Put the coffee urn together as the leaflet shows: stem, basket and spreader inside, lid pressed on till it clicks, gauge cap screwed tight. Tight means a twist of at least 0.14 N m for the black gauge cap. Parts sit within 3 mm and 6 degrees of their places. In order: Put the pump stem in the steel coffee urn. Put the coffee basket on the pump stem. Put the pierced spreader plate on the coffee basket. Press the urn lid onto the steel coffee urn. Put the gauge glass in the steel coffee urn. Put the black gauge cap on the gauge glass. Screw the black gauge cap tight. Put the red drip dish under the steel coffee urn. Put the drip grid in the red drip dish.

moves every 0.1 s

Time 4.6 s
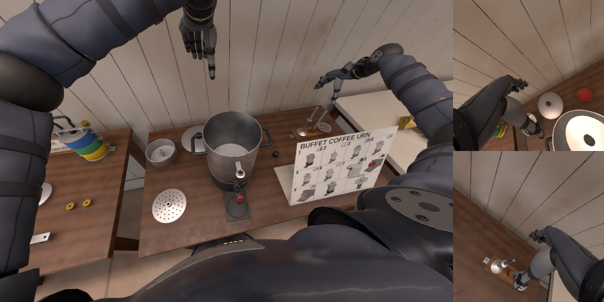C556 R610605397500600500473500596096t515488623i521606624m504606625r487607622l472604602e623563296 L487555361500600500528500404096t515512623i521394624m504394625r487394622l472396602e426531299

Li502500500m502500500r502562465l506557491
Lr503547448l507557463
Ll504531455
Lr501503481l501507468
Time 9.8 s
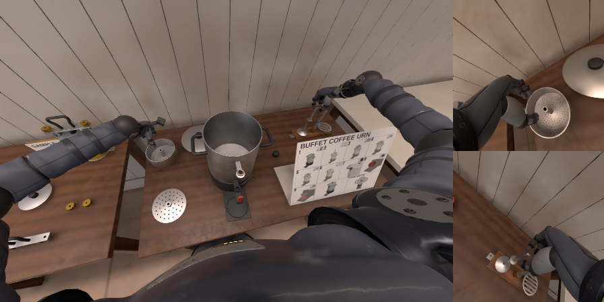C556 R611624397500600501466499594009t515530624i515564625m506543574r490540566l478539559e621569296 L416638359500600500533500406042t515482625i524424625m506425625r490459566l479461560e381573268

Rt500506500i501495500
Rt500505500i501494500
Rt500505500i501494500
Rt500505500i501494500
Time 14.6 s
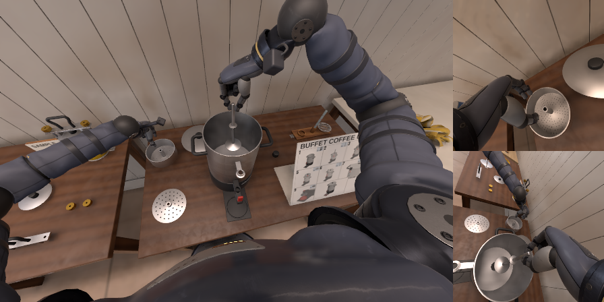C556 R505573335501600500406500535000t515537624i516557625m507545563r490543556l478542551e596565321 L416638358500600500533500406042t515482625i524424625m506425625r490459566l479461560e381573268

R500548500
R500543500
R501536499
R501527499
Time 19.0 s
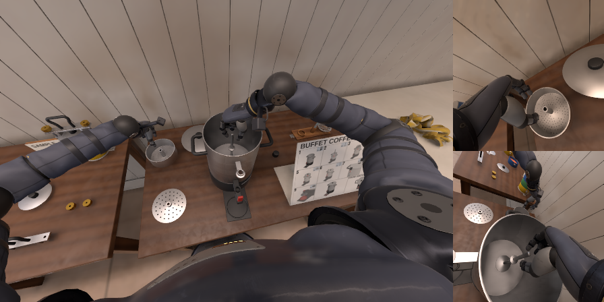C556 R506602335500600500406500535014t515527624i515567626m507543574r490540566l478539560e603577313 L416638359500600500533500406042t515482625i524424625m506425625r490459566l479461560e381573268

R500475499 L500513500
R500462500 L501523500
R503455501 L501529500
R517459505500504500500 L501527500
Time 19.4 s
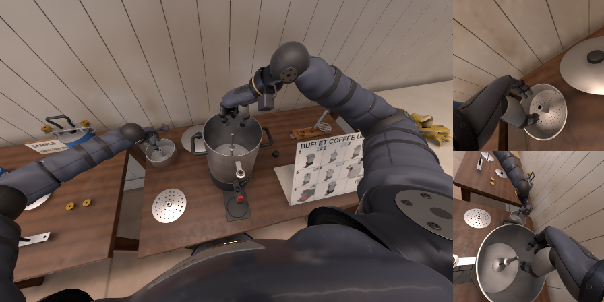C556 R507585335500600500407500536014t515527624i515567626m507543574r490540566l478539560e602571316 L416648359500600500533500406042t515482625i524424625m506425625r490459566l479461560e383578268

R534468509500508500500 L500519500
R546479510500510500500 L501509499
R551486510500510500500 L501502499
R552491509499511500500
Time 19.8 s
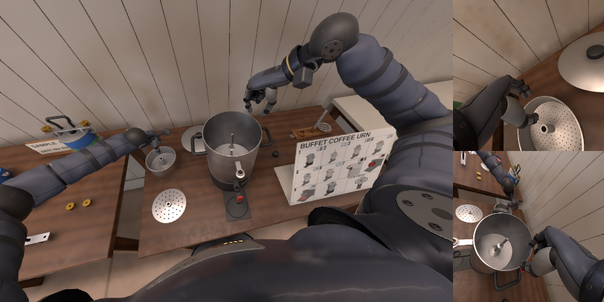C556 R526577339500600501413500549014t515527624i515567626m507543574r490540566l478539560e613564307 L416652359500600500533500406042t515482625i524424625m506425625r490459566l479461560e384580268

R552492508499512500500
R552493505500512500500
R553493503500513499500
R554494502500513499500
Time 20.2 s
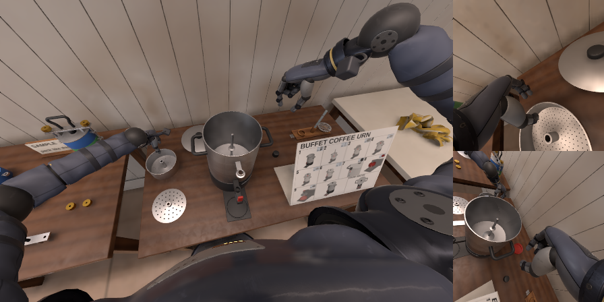C556 R546574341500600500422500562014t515527624i515567626m507543574r490540566l478539560e628554287 L416652359500600500533500406042t515482625i524424625m506425625r490459566l479461560e384580268

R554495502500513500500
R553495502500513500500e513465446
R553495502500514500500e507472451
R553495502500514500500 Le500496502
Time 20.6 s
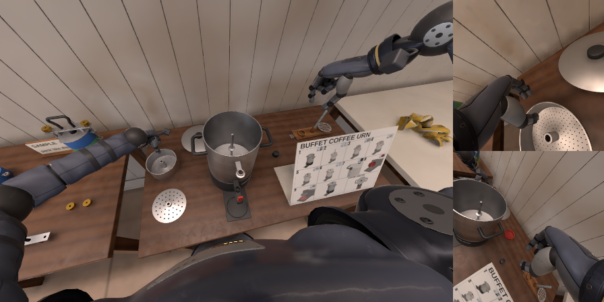C556 R572572342500600500438500578014t515527624i515567626m507543574r490540566l478539560e635540264 L416652359500600500533500406042t515482625i524424625m506425625r490459566l479461560e384580268

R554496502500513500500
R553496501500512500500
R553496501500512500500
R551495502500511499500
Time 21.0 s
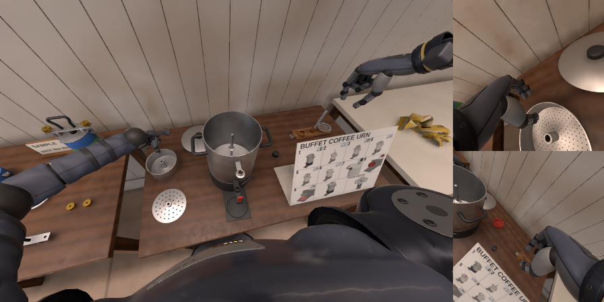C556 R594570343499600500453499588014t515527624i515567626m507543574r490540566l478539560e634533250 L416652359500600500533500406042t515482625i524424625m506425625r490459566l479461560e384580269

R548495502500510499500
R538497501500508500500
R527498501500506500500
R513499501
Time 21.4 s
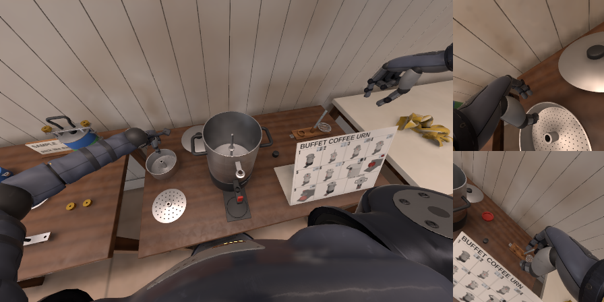C556 R609569344499600501462499593014t515527624i515567626m507543574r490540566l478539560e633532245 L416652359500600500533500406042t515482625i524424625m506425625r490459566l479461560e384580269

R504500500
hold
hold
L503500491
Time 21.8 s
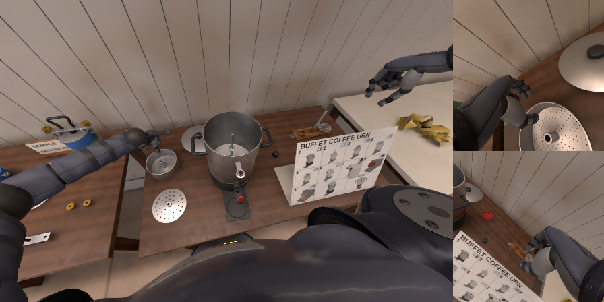C556 R609569344500600500462499593014t515527624i515567626m507543574r490540566l478539560e634532244 L416652358500600500533500406042t515482625i524424625m506425625r490459566l479461560e384580269

L506500480
L509500471
L510499468
L510500471
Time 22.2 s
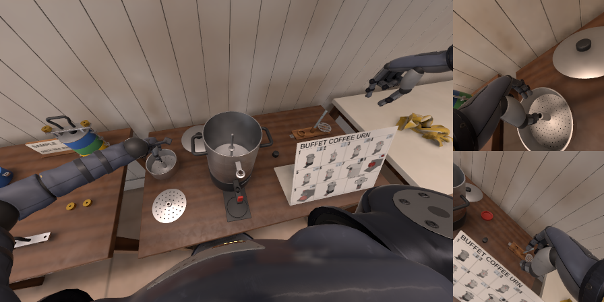C556 R609569344500600500462500593014t515527624i515567626m507543574r490540566l478539560e634532245 L420652348500600501534501406042t515482625i524424625m506425625r490459566l479461560e380581263

L507500479
L503500489
hold
L500500500
hold
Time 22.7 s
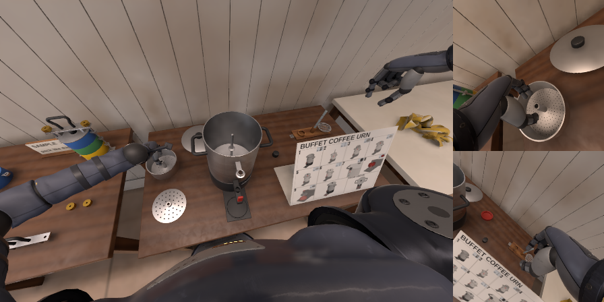C556 R609569344500600500462500593014t515527624i515567626m507543574r490540566l478539560e634532244 L422652342500600500533500406042t515482625i524424625m506425625r490459566l479461560e379581259

L500501500t500494500i500504500m500504500
L500506500t500493500i500505500m500505500
L500512500i500505500m500505500e502502503
L500514500t500497499i500501500m500501500
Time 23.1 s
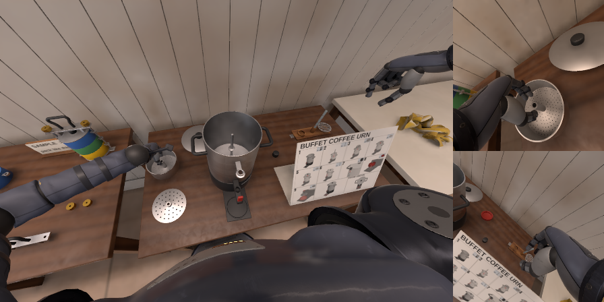C556 R609569344500600501462499593014t515527624i515567626m507543574r490540566l478539560e634531245 L422655342500600500533500406031t515476625i524430625m506430625r490459566l479461560e379581260

L501513500t500492498i500504499m500504499r500500498l500500499
L501513499t500499500i500502500m501501500r500501500l500501500
L500512499l500501500
Lr500500501
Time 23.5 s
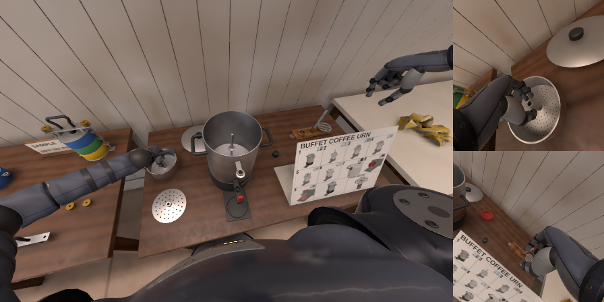C556 R609569344500600500462499593014t515527624i515567626m507543574r490540566l478539560e634532245 L422660342500600500533500406027t515473625i524432625m507432625r490460566l479462560e380584260

L499502500t500502500l500499500
hold
Lt500494500i500505500m500505500
L500500500t500495500
Lt500495500i500505500m500505500
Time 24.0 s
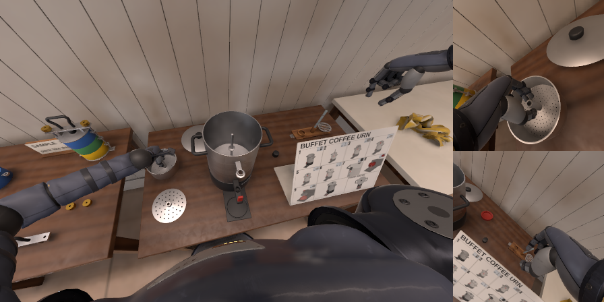C556 R609569344500600500462500593014t515527624i515567626m507543574r490540566l478539560e634532245 L422660342500600500533500406020t515470625i524435626m507435625r490460566l478461560e380584260

Lt500495500i500506500m500505500
Li500505500m500505500
Lt499500500i500506500m500505500
Lt500499500i500502500m500501500
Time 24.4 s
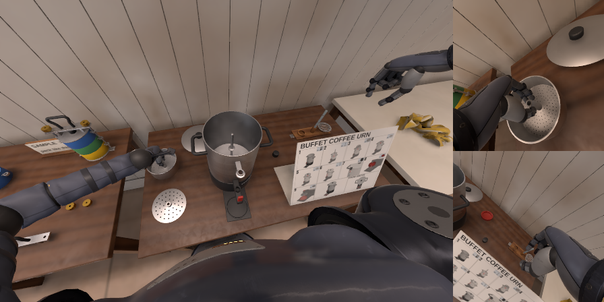C556 R609569344500600500462500593014t515527624i515567626m507543574r490540566l478539560e634532245 L422660342500600500533500406013t515468625i524440626m507440626r490460566l478461560e380584260

Lt501491497i499504498m499503498r500500499l501500499
Lt502484495i499505497m499505497r500500497l501500497
Lt502480493i498508497m499507497
Lt501483494m500507497r500500497l500500497
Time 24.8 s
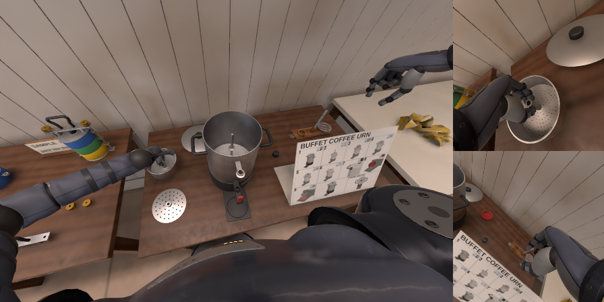C556 R609569344500600500462500593014t515527624i515567626m507543574r490540566l478539560e634531245 L422660342500600500533500406010t515465624i524440625m506441625r490460564l479461557e381584260

Li498509497r500500497l500500498
Ll500500498
Lr500500497l501499498
hold
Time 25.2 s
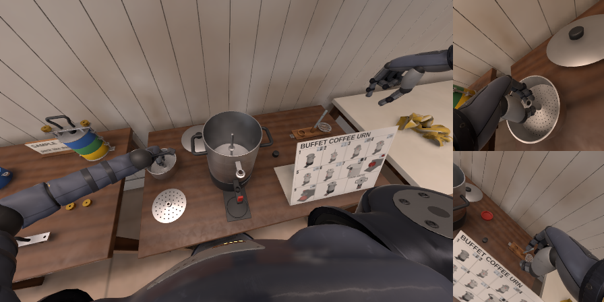C556 R609569344500600500462500593014t515527624i515567626m507543574r490540566l478539560e634531245 L422660342500600500533500406010t515466624i524441625m506441625r491460560l479460554e381584260

L500494500r500500497l500499498
L501483501
L503469503
L507458505499501500500r499499499l500499498
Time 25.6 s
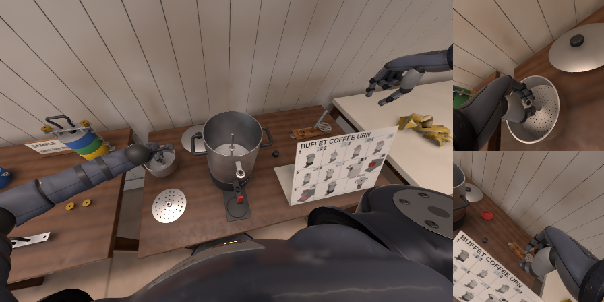C556 R609569344500600500462500593014t515527624i515567626m507543574r490540566l478539560e634531245 L423651343500600500533500406010t515466624i524441625m506441625r491460558l479459552e379582260

L511451508e497478510
L514449510500501500500e500477514
L517449512500502500500r500499499e503479516
L518449513e505479518
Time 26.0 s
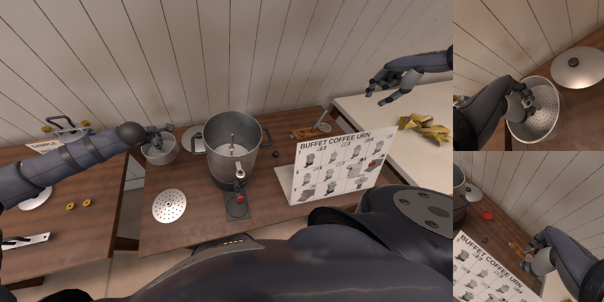C556 R609569344500600500462500593014t515527624i515567626m507543574r490540566l478539560e634532245 L429630347500600500531500405010t515465624i524441625m506441625r490459557l478458551e379573265

L519449512
L520449512500502500500r500498499
L521450511
L522450509500502500500
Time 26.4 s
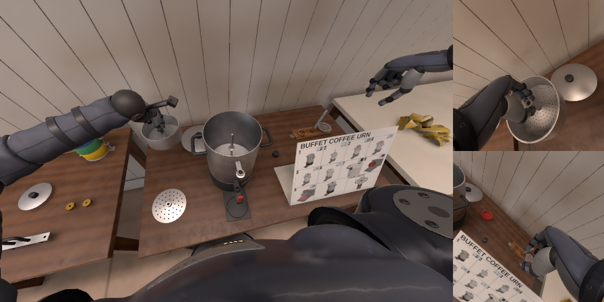C556 R609569344500600500462500593014t515527624i515567626m507543574r490540566l478539560e634531245 L437608352500600500529500404010t515465624i524441625m506441625r490457556l478458551e383564273

L525451507e515476521
L527452505500502500500e517474521
L530454502500502500500e518476520
L533456498500502500500e520477520
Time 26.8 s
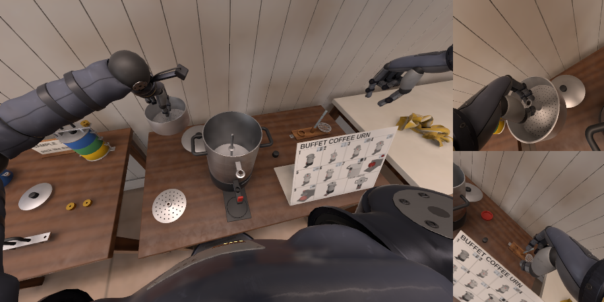C556 R609569344500600500462500593014t515527624i515567626m507543574r490540566l478539560e634532244 L448591354500600500527500404010t515465624i524441625m506441625r490457556l478458551e389555282

L537460494500502500500e522479519
L541464490500503500500e525480519
Re500501501 L545471487e528482519
L548479484499502500500e530483518
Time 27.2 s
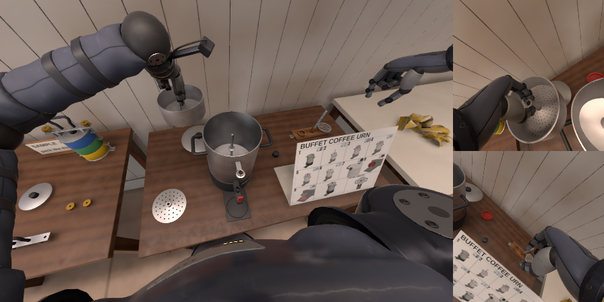C556 R609569344500600500462500593014t515527624i515567626m507543574r490540566l478539560e634531245 L467575349500600500524500403010t515465624i524441625m506441625r490457556l478458551e400546290

L550485482500503500500e534486518
L551492481500503500500e532484515
L551498480500503500500e535479513
L550503480500503500500e536475510
